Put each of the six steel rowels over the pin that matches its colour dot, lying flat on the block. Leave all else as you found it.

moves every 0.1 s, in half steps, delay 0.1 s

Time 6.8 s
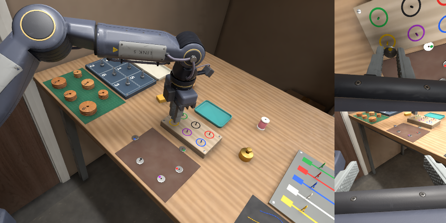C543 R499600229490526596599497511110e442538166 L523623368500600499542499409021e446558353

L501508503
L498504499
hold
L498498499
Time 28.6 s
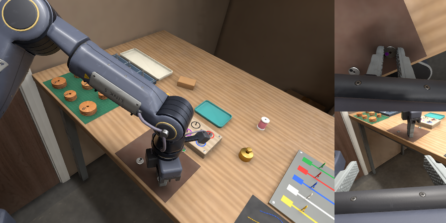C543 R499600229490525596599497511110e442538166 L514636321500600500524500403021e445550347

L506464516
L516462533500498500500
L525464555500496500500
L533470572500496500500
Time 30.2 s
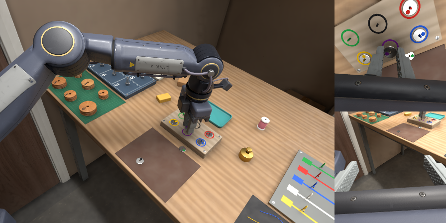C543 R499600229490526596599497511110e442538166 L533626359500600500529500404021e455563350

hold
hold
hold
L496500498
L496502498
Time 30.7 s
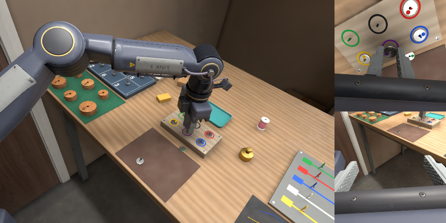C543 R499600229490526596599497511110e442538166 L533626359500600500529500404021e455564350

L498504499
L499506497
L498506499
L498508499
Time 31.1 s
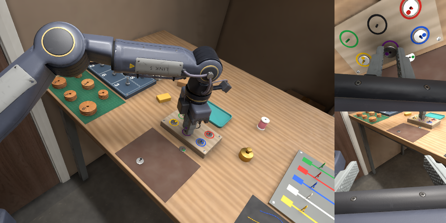C543 R499600229490526596599497511110e442538166 L533627359500600500529500404021e455564350

L498508499
L498508499
L498506499
L498502499500500500512
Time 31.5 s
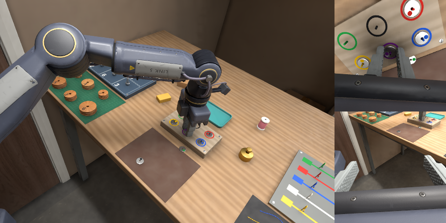C543 R499600229490526596599497511110e442538166 L533630359500600500529500404021e455565350

hold
hold
hold
hold
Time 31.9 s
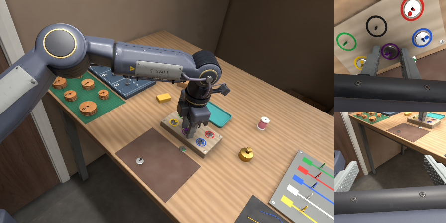C543 R499600229490526596599497511110e442538166 L533630359500600500529500404032e455565350

hold
L496488498
L496478498
L499468497501498498500
L497464497
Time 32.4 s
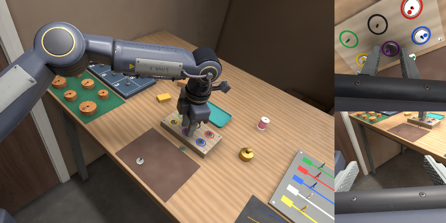C543 R499600229490526596599497511110e442538166 L533627359500600500529500404033e455564350

L481470485501496498500
L463480470501496498500
L445490457502496496500
L432500447502496496500
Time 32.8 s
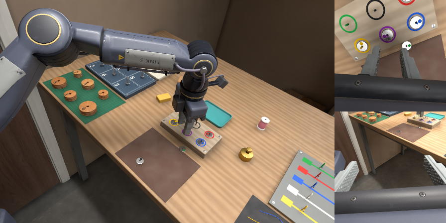C543 R499600229490525596599497511110e442538166 L528622355502600501532500405033e450558350

L425506442501496498500
L425510444501496498500
L429512444499496497500
L432516447499494497500
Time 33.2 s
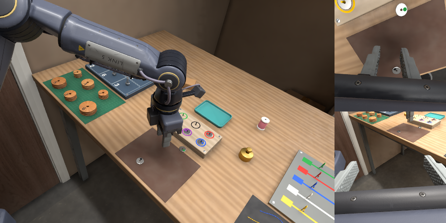C543 R499600229490525596599497511110e442538166 L512624343504600502535501406033e436546349

L441518456
L453520463501496498500
L472520479e487494499
L487518490499498497500
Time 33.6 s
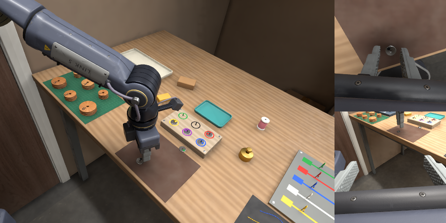C543 R499600229490525596599497511110e442538166 L501628334506600503538501408033e427538345

L495514498
L496508498500500500500
hold
hold
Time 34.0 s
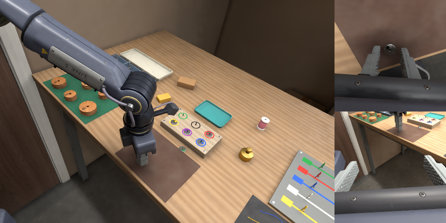C543 R499600229490526596599497511110e442538166 L500631334507600503539500408033e426539345

hold
L498506499
L498516499
L498518499
L500512500
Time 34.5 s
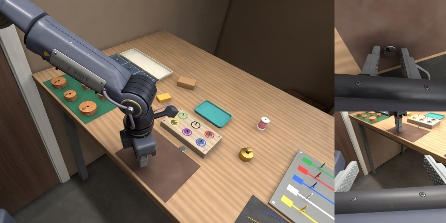C543 R499600229490526596599497511110e442538166 L500634334506600503539500408033e427539346

L498506499
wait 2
L498498499500500500480
hold
L498500499
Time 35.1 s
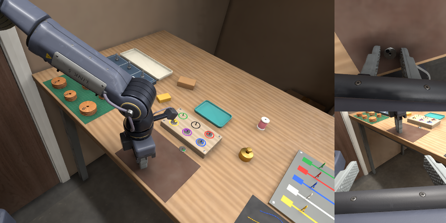C543 R499600229490525596599497511110e442538166 L500635334507600503539500408033e428540347

hold
hold
hold
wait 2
L498488499
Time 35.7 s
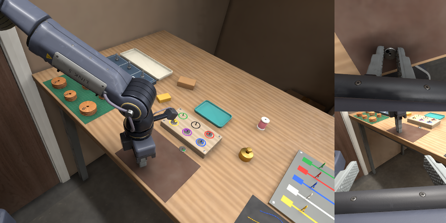C543 R499600229490525596599497511110e442538166 L500635334507600503539500408021e428540347

L502476501
L514466513500498500500
L530464527500496500500
L548466539500496500500
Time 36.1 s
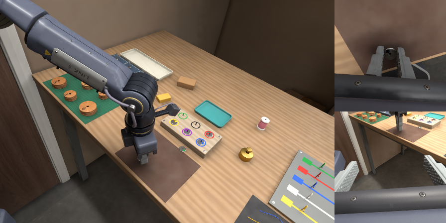C543 R499600229490525596599497511110e442538166 L501631335507600503539500408021e427539346

L560472551500496500500
L567478557500496500500
L570482558503496499500
L570486558503496499500
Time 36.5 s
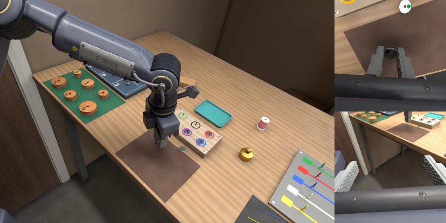C543 R499600229490526596599497511110e442538166 L514625345506600502542499409021e435546349

L570488558501496498500
L571492561501496498500
L569494560503496499500
L559498549503496499500
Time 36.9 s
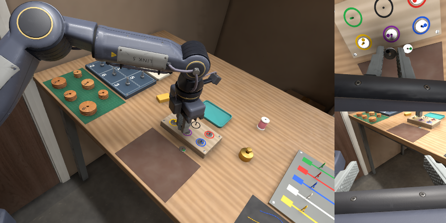C543 R499600229490526596599497511110e442538166 L530623359506600502545500411021e449557351

L548502539501496498500
L528508526
L513510510501498498500
L504506502
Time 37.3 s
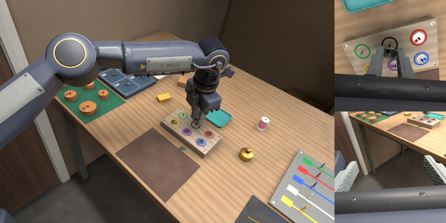C543 R499600229490526596599497511110e442538166 L541624368506600503547500412021e461568347

L500504500
hold
hold
hold
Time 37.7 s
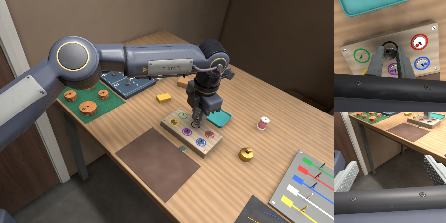C543 R499600229490526596599497511110e442538166 L542626368507600503548500412021e462569347

L496500498
L496502498
L498504499
L498504499
L498504499
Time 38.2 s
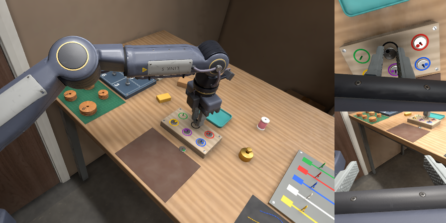C543 R499600229490526596599497511110e442538166 L542626368507600503548500412021e462569347

L499506497
L499508497
L496510498
L496508498
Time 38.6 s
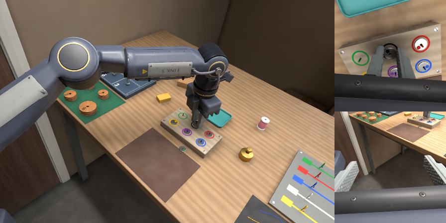C543 R499600229490526596599497511110e442538166 L542628368507600503548500412021e462570348

L498504499
L498500499500500500512
hold
hold
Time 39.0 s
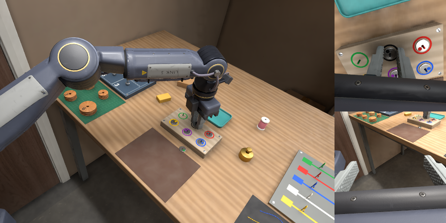C543 R499600229490526596599497511110e442538166 L542630368507600503548499412021e461570348

hold
hold
hold
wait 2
L498488499
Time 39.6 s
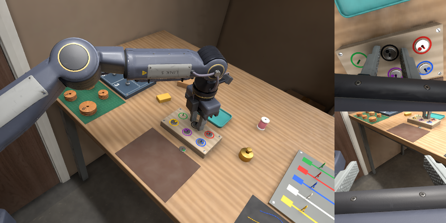C543 R499600229490526596599497511110e442538166 L542630368507600503548500412032e461571348

L496478498500498500500
L497468497500494500500
L496462494500488500500
L488468477500484500500
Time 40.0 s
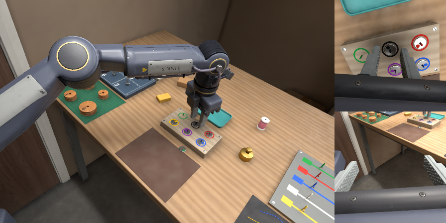C543 R499600229490526596599497511110e442538166 L542625368506600503550500414033e462569347

L476480456499480502500
L465496436499478502500
L461508425500480500500
L463518431500480500500
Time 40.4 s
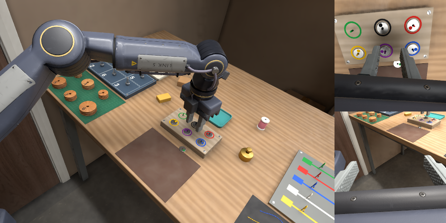C543 R499600229490525596599497511110e442538166 L536622357505600504563500422033e456562347

L472524446499480502500
L484524468499484502500
L491520487498490499500
L495512496498494499500
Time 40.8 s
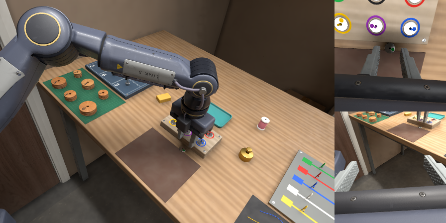C543 R499600229490525596599497511110e442538166 L531628348504600505573500431033e452556347

L498506499
hold
hold
hold
L498512499
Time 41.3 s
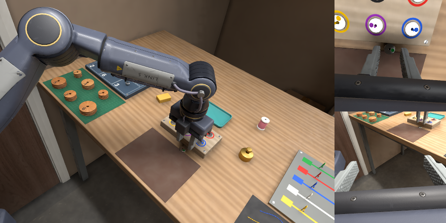C543 R499600229490526596599497511110e442538166 L531629347504600504574500433033e452557348

L498524499
L497526501
L497520501
L498510499
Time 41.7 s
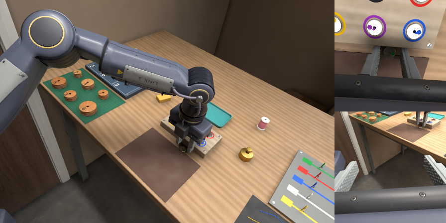C543 R499600229490526596599497511110e442538166 L531634348504600504574500433033e452558348

hold
hold
L499498497500500500480
hold
L498498499
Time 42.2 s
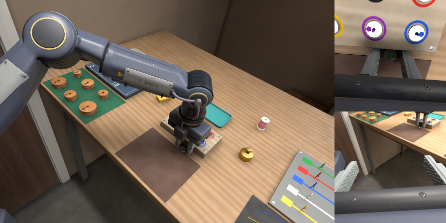C543 R499600229490526596599497511110e442538166 L531635348504600504574500433033e452559349

hold
hold
hold
hold
L498498499500500500490
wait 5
L498490499
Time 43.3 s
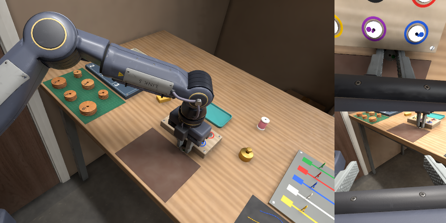C543 R499600229490526596599497511110e442538166 L531635348504600504574500433021e453559349

L498480499
L498470499501502498500
L499464502503502497500
L500462515503502497500
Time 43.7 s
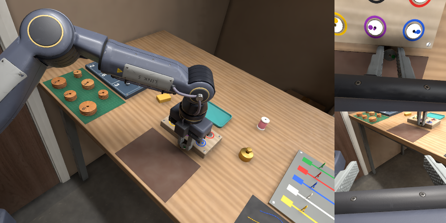C543 R499600229490526596599497511110e442538166 L531631348505600504573500432021e452557348

L498464534504504495500
L498470558504504495500
L498476576504504495500
L500486581504504495500
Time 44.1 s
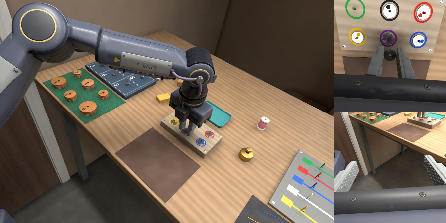C543 R499600229490525596599497511110e442538166 L532624358508599507572499430021e449555348

L500490581506504496500
L498496572506502496500
L498500558506502496500
L500508535504504495500
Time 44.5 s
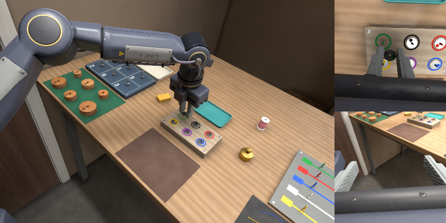C543 R499600229490526596599497511110e442538166 L532623375511599510570500428021e449559352

L501512513
L499508502
L498504499503500499500
hold
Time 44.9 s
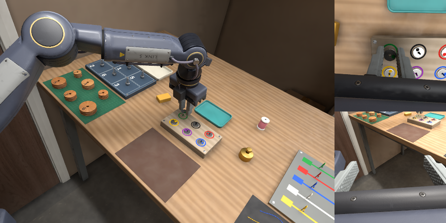C543 R499600229490526596599497511110e442538166 L532625378512599512569500427021e449561353

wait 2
L499498497
L498500499
L498504499
L496504498
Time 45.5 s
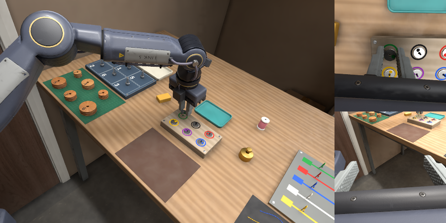C543 R499600229490526596599497511110e442538166 L532626378513598512569500427021e449560353

L497506497
L498506499
L498508499
L498508499
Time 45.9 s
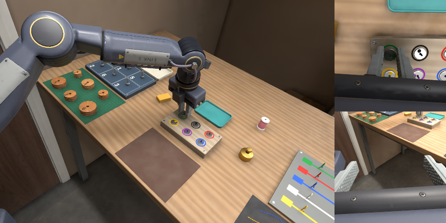C543 R499600229490526596599497511110e442538166 L532627378513598512569500427021e448561353

L498508499
L498504499
L498500499500500500512
hold
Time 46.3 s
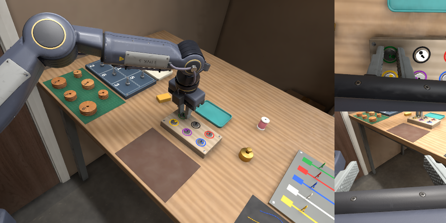C543 R499600229490526596599497511110e442538166 L532629378513598512569500427021e449562354

hold
hold
hold
hold
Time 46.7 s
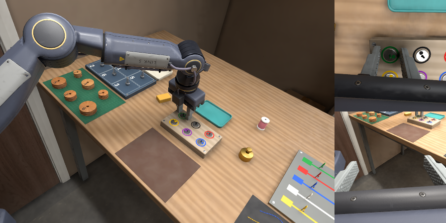C543 R499600229490526596599497511110e442538166 L532629378512598512569500427033e449562354

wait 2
L497486497
L495470496500500500540
L489450491500500500540
L481436483500500500540
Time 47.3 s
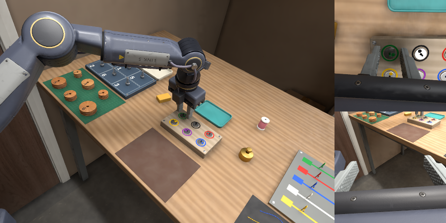C543 R499600229490526596599497511110e442538166 L532627378512598512569500427033e448560353

L468424468500500500540
L455416458500500500540
L446412449500500500536
L446418449
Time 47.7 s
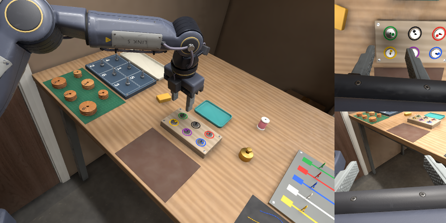C543 R499600229490525596599497511110e442538166 L526611372513598512569500427058e441550350

L457440459
L470462473
L483480484
hold
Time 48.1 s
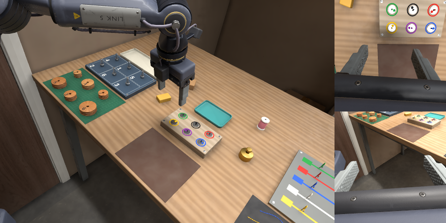C543 R499600229490525596599497511110e442538166 L517598363513598512569500427073e431540345

hold
hold
hold
hold
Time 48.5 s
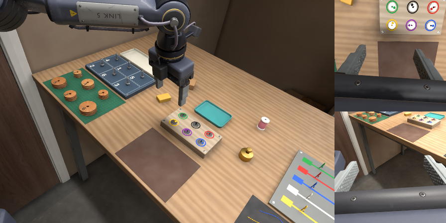C543 R499600229490526596599497511110e442538166 L516597363512598512569500427079e431539344

hold
hold
hold
hold
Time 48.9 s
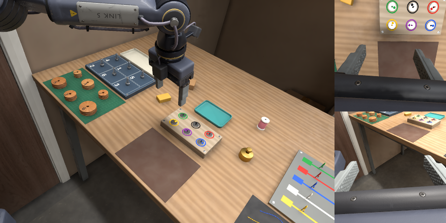C543 R499600229490526596599497511110e442538166 L516597363512598512569500427079e431540344

hold
hold
hold
hold
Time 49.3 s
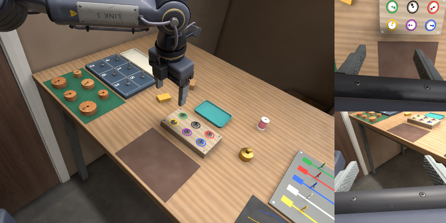C543 R499600229490526596599497511110e442538166 L516597363512598512569500427079e431540344

done
